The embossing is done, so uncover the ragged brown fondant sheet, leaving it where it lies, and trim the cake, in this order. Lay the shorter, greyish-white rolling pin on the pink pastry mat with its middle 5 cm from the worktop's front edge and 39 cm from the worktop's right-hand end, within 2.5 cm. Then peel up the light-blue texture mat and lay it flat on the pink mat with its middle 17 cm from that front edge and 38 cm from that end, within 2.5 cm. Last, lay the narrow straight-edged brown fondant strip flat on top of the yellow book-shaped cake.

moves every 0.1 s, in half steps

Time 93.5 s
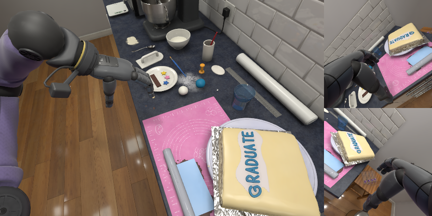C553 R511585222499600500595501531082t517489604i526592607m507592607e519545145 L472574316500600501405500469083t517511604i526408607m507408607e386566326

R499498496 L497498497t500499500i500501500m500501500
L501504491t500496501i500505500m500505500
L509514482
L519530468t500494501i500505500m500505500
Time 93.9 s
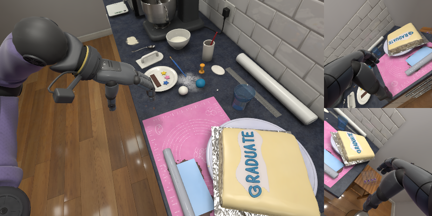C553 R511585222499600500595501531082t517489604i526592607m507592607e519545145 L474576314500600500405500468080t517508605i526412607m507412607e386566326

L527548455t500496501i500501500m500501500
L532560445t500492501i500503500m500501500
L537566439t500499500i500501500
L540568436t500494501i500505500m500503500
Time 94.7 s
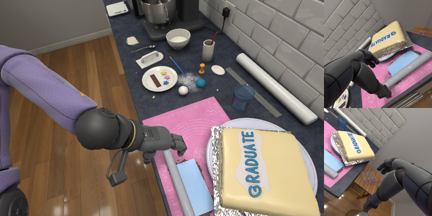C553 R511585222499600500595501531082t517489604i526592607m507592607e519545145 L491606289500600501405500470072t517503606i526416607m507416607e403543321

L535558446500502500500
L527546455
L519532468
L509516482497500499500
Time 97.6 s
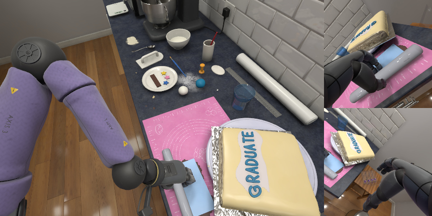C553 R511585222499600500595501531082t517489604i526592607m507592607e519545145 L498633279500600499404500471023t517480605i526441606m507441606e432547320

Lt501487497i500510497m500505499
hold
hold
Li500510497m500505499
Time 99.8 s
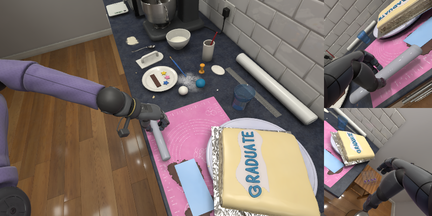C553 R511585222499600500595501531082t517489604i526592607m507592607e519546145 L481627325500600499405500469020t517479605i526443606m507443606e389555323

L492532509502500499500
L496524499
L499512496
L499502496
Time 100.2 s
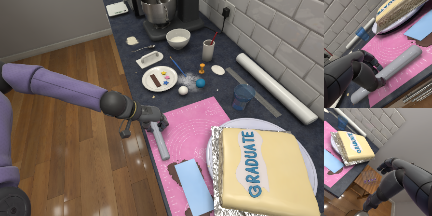C553 R511585222499600500595501531082t517489604i526592607m507592607e519545145 L481632326501600500405501469014t517475605i526445606m507445606e389558325

R499498498 Lt500494499i500506499
Lt499501501i500502500m500500501
hold
L495510497i500501500
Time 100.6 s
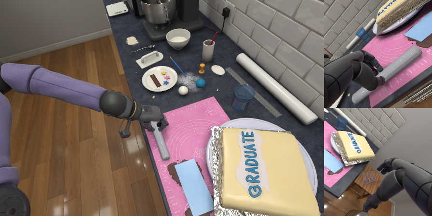C553 R511585222499600500595501531082t517489604i526592607m507592607e519546145 L481631326501600501405501469011t517474605i526447605m507447605e389558325

Lt500499500
Li500499500m500499500
Lt500501500i500497500m500497500
Lt500504500i500495500m500495500
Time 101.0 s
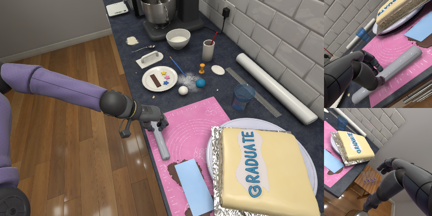C553 R511585222499600500595501531082t517489604i526592607m507592607e519546145 L481631326501600501405501469012t517474605i526447605m507447605e389558325

Lt500515501i500484501m500485501
Lt500519500i500481501m500481501
Lt500518500i500487501m500487501
Lt500513499
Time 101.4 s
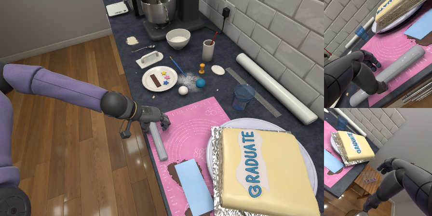C553 R511585222499600500595501531082t517489604i526592607m507592607e519546145 L481633327500600500405500469046t517491605i526429606m507429606e390559325

Lt499501500
Lt500496500
Lt500494501
hold
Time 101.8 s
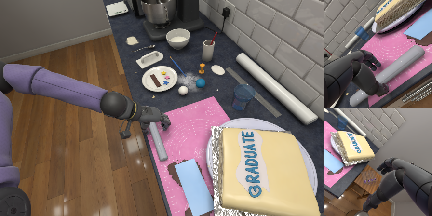C553 R511585222499600500595501531082t517489604i526592607m507592607e519545145 L481633326500600500405500469048t517493605i526429606m507429606e389559325

hold
Lt500499500
L497486497
L497472497
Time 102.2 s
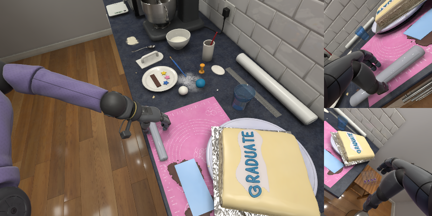C553 R511585222499600500595501531082t517489604i526592607m507592607e519546145 L480632327500600500405500469046t517491606i526429606m507429606e389558325

L500454494
L505440490
L519436468
L535442442e527492506
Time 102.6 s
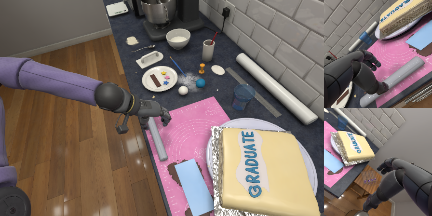C553 R511585222499600500595501531082t517489604i526592607m507592607e519545145 L482621323500600500405500469046t517491606i526429606m507429606e389552322

L544460424e550494511
L547480421e570472502
L550492418e588452492
L554496410e601446481
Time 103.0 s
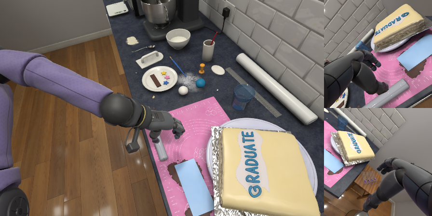C553 R511585222499600500595501531082t517489604i526592607m507592607e519545145 L493616307499600500405500469046t517491606i526429606m507429606e403546322

L553496408
L551496413
L543496428
L530498450
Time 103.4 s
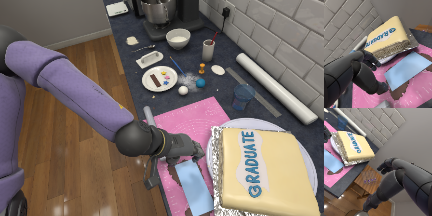C553 R511585222499600500595501531082t517489604i526592607m507592607e519545145 L504616289500600500405500469046t517491606i526429606m507429606e423537316

L515496470e533500493
L506496485e515506501
hold
hold
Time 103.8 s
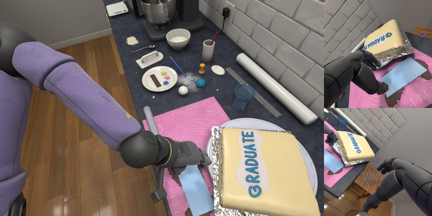C553 R511585222499600500595501531082t517489604i526592607m507592607e519545145 L506616285500600500405500469046t517491606i526429606m507429606e427537315

hold
hold
L497512499
L497530497
L497548497
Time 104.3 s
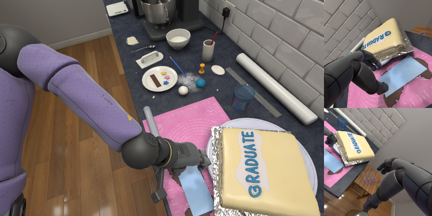C553 R511585222499600500595501531082t517489604i526592607m507592607e519545145 L506619285500600500405500469046t517491606i526429606m507429606e429539316

L497556497
L497550497
L497538497
L497524499
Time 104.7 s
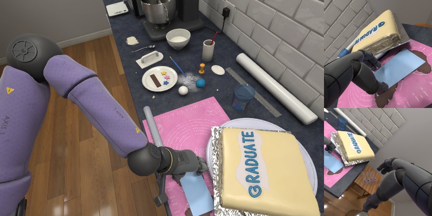C553 R511585222499600500595501531082t517489604i526592607m507592607e519545145 L506630285500600500405500469046t517491606i526429606m507429606e434545318

L499516498
L499512498
L499510498
L497506499
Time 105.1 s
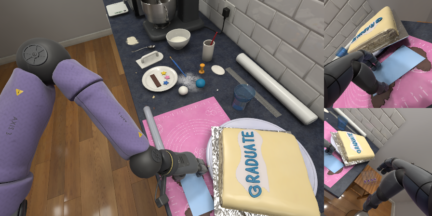C553 R511585222499600500595501531082t517489604i526592607m507592607e519545145 L506634285500600500405500469046t517491606i526429606m507429606e436547319

hold
hold
hold
L499500498
L499502498
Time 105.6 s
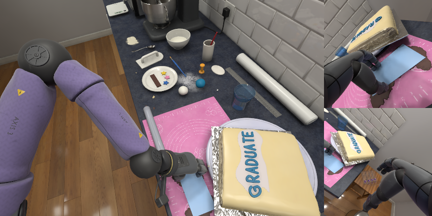C553 R511585222499600500595501531082t517489604i526592607m507592607e519545145 L506635285500600500405500469046t517491606i526429606m507429606e436548319

hold
hold
L497500497m500501500
L497502497
hold
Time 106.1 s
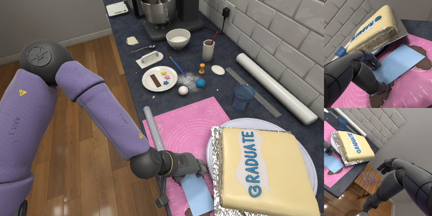C553 R511585222499600500595501531082t517489604i526592607m507592607e519545145 L506635285501600500405501469046t517490606i526429606m507429606e436548319

Li500501500
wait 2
Lt500495500i500505500m500505500
hold
Li500505500m500505500
L497502497t500496500i500505500m500505500
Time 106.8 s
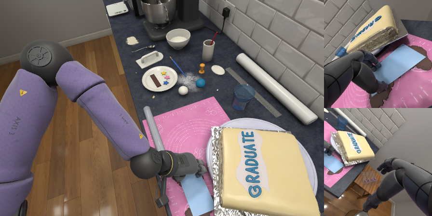C553 R511585222499600500595501531082t517489604i526592607m507592607e519545145 L506635285501600500405501469040t517487606i526431607m507431607e436548319

Lt500496500i500505500m500505500
Li500505500m500505500
Lt500496500i500505500m500505500
Lt500496500i500505500m500505500
Lt500495500i500506500m500506500
Lt500495500
L495502497501502502500t500495499i500506499m500506499
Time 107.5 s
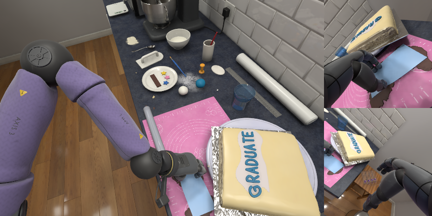C553 R511585222499600500595501531082t517489604i526592607m507592607e519545145 L506635285501600500405501469033t517484606i526435607m507435607e436548319

Lt500494499i500507499m500507499
hold
Li500502500
Li500500499m500501499
Lt500495500
hold
Lt500495499i500505499m500504499
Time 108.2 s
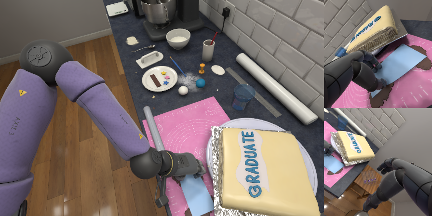C553 R511585222499600500595501531082t517489604i526592607m507592607e519545145 L506635285501600500405501470029t517481606i526436606m507436606e436548319

Lt500490498i500509498m500506499
Lt501485496i500513497m500508499
hold
Lt501487497i500511497m500506499
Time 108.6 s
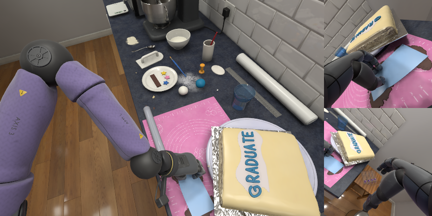C553 R511585222499600500595501531082t517489604i526592607m507592607e519545145 L506635285501600500405501470011t518470604i526443605m507443605e436548319

Lm500505499
Lt500495499i500508498m500503500
Lt500496499i500507498m500503500
Lt499506503i500500502m500501502
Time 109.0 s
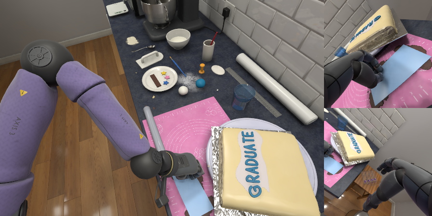C553 R511585222499600500595501531082t517489604i526592607m507592607e519545145 L506636285500600500405500470000t518464602i526449604m507449604e436548319

Lt499505503i500501502m500501502
Li500501502m500501502
Lt499500502i500503501m500503501
L499498498500500500500t500499501i500504500m500504500
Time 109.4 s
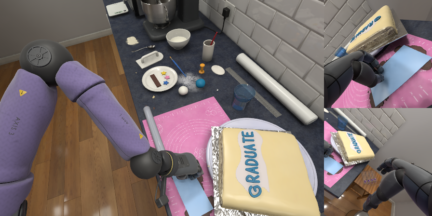C553 R511585222499600500595501531082t517489604i526592607m507592607e518545145 L506635285501600500405501470001t517467605i526450607m507450607e436548319

Lt500498501i500505500m500505500
Lt500496500i500505500m500505500
Lt500495500i500506500m500506500
Lt500494500i500506500m500506500
